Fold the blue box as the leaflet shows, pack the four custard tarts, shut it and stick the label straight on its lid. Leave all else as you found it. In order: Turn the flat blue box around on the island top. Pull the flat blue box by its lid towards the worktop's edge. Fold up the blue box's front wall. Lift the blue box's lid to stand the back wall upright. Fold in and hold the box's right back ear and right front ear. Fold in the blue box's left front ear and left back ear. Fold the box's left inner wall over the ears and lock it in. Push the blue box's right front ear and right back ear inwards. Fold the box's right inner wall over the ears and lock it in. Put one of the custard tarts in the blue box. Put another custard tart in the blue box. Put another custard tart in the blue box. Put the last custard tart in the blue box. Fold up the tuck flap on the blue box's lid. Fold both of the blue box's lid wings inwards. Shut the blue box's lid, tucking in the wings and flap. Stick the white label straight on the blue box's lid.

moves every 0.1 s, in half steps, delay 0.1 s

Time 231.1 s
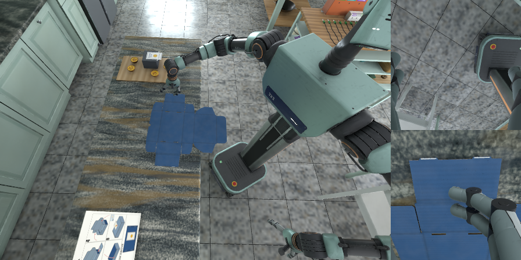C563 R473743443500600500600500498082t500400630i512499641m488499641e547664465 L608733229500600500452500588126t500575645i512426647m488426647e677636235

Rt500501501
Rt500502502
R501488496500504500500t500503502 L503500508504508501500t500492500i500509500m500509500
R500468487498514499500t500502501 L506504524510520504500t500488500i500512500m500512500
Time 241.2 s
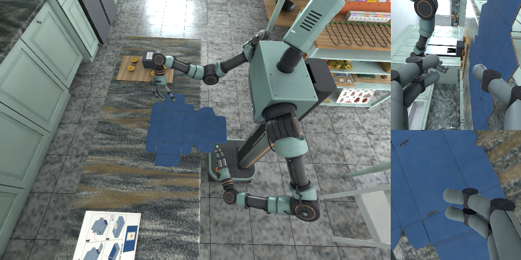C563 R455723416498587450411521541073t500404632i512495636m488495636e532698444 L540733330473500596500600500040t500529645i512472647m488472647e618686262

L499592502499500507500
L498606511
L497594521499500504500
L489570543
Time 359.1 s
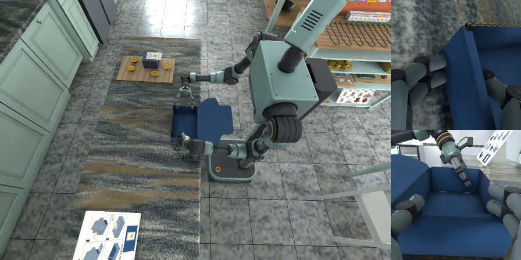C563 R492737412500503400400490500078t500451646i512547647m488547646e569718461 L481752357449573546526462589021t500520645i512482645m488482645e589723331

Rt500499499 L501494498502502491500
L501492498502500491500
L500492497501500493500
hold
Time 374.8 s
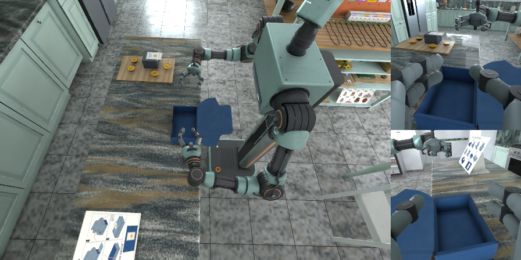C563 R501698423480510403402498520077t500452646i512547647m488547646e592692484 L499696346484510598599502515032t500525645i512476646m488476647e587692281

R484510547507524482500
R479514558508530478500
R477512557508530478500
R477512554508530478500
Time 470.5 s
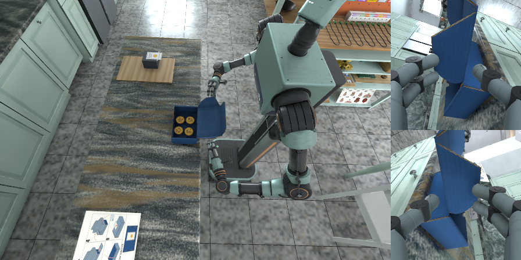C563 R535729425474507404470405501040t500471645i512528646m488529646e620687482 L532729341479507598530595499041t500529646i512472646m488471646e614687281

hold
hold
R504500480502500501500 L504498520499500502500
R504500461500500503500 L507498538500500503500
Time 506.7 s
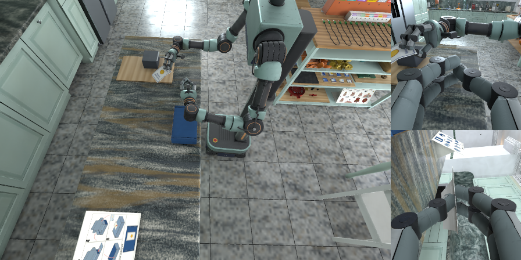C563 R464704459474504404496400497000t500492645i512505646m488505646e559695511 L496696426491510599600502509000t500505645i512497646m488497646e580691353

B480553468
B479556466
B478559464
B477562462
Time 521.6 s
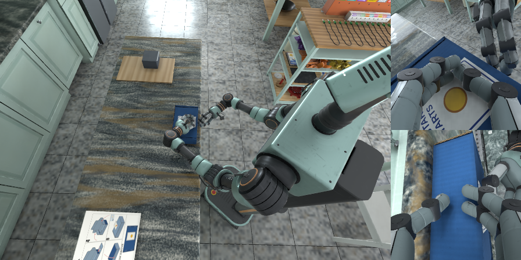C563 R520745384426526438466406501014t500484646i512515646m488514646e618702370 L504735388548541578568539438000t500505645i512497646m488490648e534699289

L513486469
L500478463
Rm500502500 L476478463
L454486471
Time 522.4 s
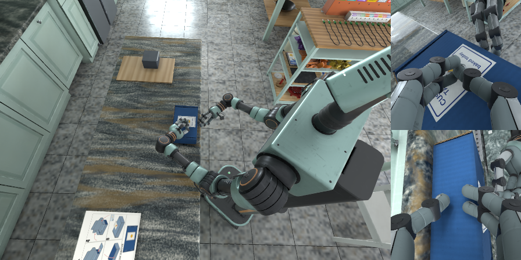C563 R519745384426526438466406501015t500484646i512515646m488516646e618702370 L493732378548541577568538437000t500505645i512497646m488495646e525698282

L468522494
L497524497
L520514499
Rm500500501 L534506498
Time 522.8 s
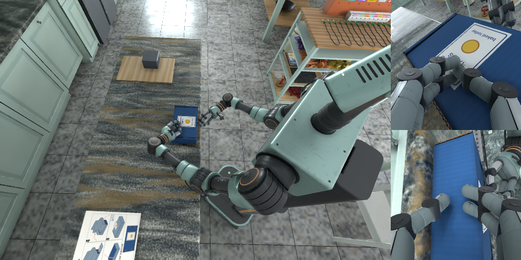C563 R519745384426526438466406501015t500484646i512515646m488516646e618702370 L484736377549541577568538437000t500505645i512497646m488495646e518694284

Rm500499500 L544506498
Rm500499500 L544506498
L544506498
L542506497
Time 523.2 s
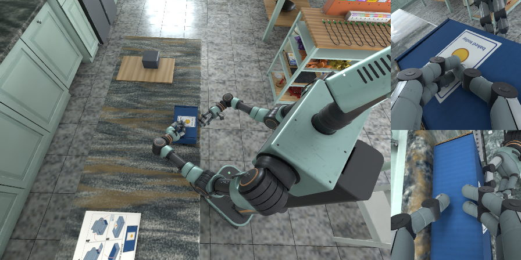C563 R519745384426526438466406501015t500484646i512515646m488516647e618702370 L491736377548541578568539438000t500505645i512497646m488492647e524697282

L547504498
L544504498
L545504497
L542504497
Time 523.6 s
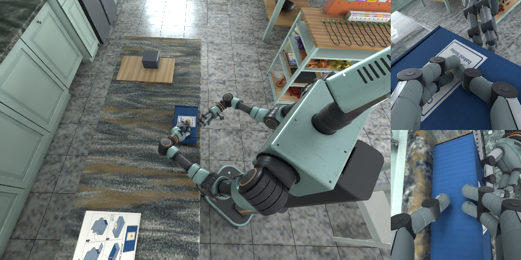C563 R520745384426526438466406501014t500484646i512515646m488515646e618702370 L499736377548541578568539438000t500505645i512497646m488490648e531700280

Rm500501501 L541502496
Rm500502501 L537496497
L523482498
Rm500503501 L506470500
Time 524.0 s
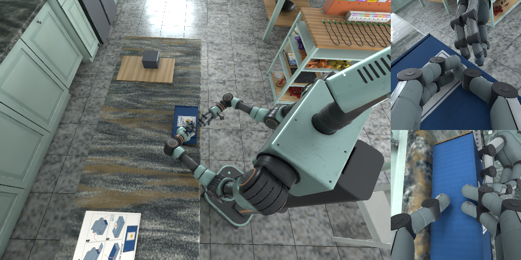C563 R520745384426526438466406501014t500484646i512515646m488514646e618702370 L506735376548541578568539438000t500505645i512497646m488492647e537702279

L498474499
hold
hold
hold
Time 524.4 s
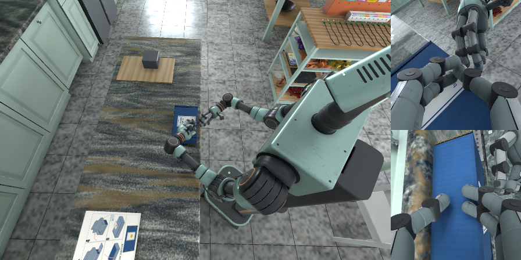C563 R519745384426526438466406501014t500484646i512515646m488515647e618702370 L507731376548541577568538437000t500505645i512497646m488495646e538702279

hold
Rm500503501
hold
L500498497
hold
Rm500502500
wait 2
R525492498 L497462479500498500500
R548482499 L487426460500492500500
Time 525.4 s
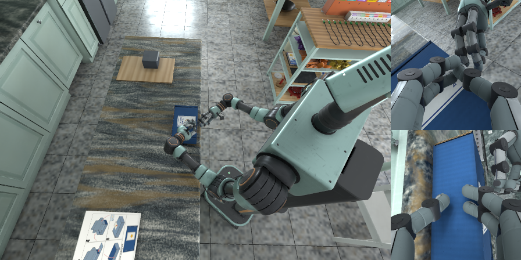C563 R519745384426526438466406501015t500484646i512515646m488516647e618702370 L507731376548541577568538437000t500505645i512497646m488495646e538702278

R554464505m500499500 L469418450500482500500
R541444511 L454430450500472500500
R521428521 L441440455500466500500
R508414528m500499500 L434444457503464500500
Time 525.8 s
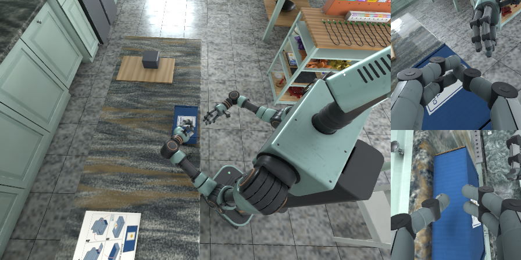C563 R529738386426526438466406501015t500484646i512515646m488516647e628703369 L500716367538542582575538446000t500505645i512497646m488495646e536702266

R501408533 L435448459503464500500
R501406533 L436448458500464500500
R502408531 L439446458500464500500
R505414528 L445450460502466501500
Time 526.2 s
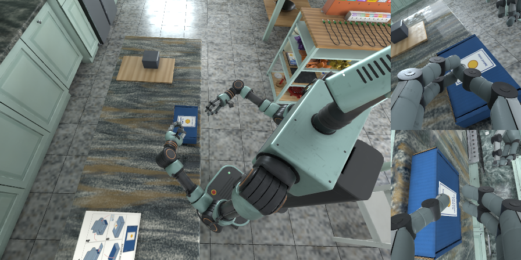C563 R530720392426527438466406501015t500484646i512515646m488516647e632701375 L485705358515542590587538468000t500505645i512497646m488495646e529699249

R504446517 L467468477502478501500
R500480506 L491488492
hold
hold
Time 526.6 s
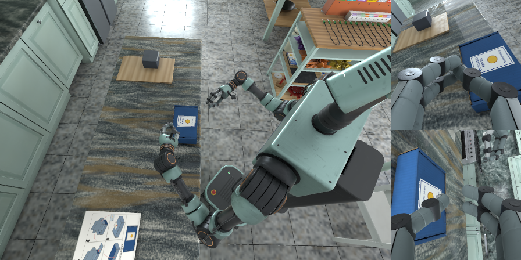C563 R530708396426527438466406501015t500484646i512515646m488516647e633700380 L477698353500541591591538482000t500505645i512497646m488495646e524694240

hold
L501498498
R503500497
hold
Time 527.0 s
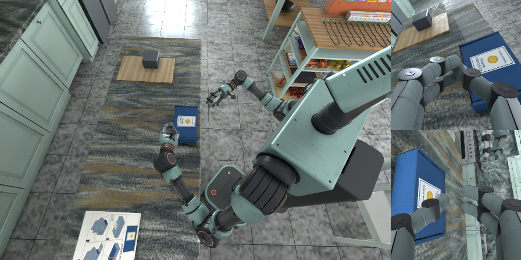C563 R530708396426526438466406501015t500484646i512515646m488516647e633700380 L477698353500541591591538482000t500505645i512497646m488495646e524694240

hold
hold
R503488505t500492500i500508500m500508500 L502488491t500504501i500496501m500496501
R502478513t500483500i500517500m500516500 L502478483t500526505i500473505m500477504
R503474515t500476500i500524500m500524500 L501474480t500547503i500455504m500450502
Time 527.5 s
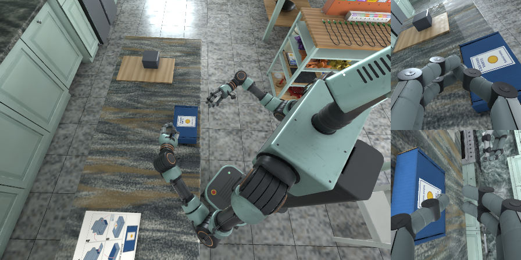C563 R530707397426526438466406501017t500482646i512516646m488517647e633700381 L477697353500541591591538482000t500506645i512497646m488495646e524694239

R504476517t500473500i500527500m500527500 L501476480t500547501i500450501m500446499
R504474517t500472500i500528500m500529500 L502476483t500540496i500465498
R503474518t500474500i500526500m500527500 L502476483i500476495
R501476517t500482499i500519499 L502474483m500492498
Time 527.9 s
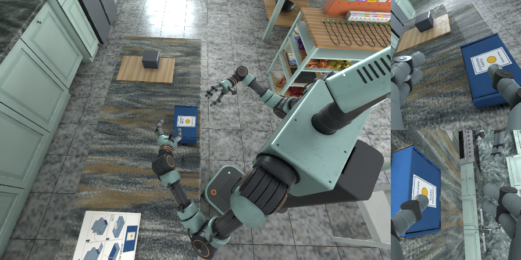C563 R530702400426526438466406501075t500453646i512545647m488545647e633698385 L476692349500541591591538482091t500554648i512449650m488444649e519688232

R503478515i500510499m500510499 L502476483
R503484508 L502484489
L502494494t500499500
Li500499500
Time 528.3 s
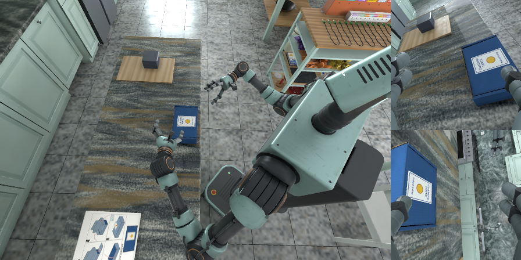C563 R530698404426526438466406501110t500436646i512563646m488563647e633697389 L476688346500541591591538482112t500566645i512437646m488437647e514682225

hold
hold
hold
hold
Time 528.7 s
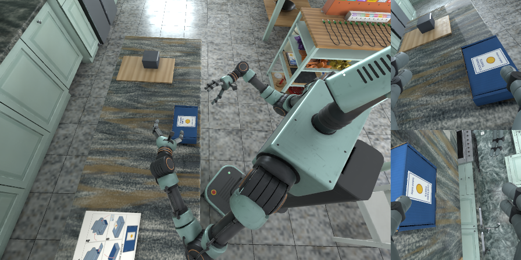C563 R530698404426526438466406501111t500435645i512563646m488564647e633697388 L476688346500541591591538482111t500565645i512436646m488436647e514682225

hold
hold
hold
hold
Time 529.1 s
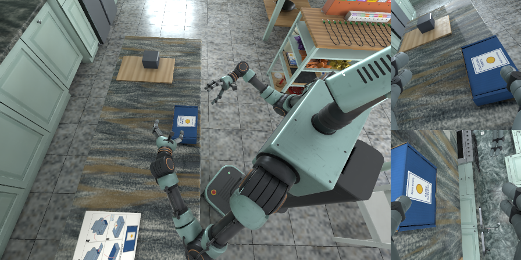C563 R530698404426526438466406501111t500435645i512563646m488564647e633697388 L476688346500541591591538482111t500565645i512436646m488436647e514682225

done
